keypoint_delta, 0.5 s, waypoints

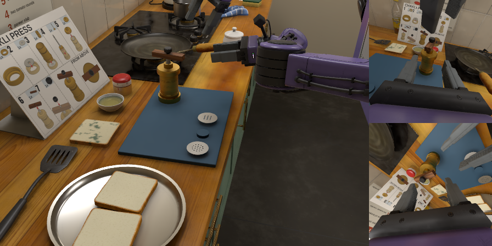R 38 352 1063, -43 90 5, 62 33 -71, 64. L 90 438 1048, -97 17 17, 17 0 99, 56. Base. Camera 616, 0 55 84, 100 1 0

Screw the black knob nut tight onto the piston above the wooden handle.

done
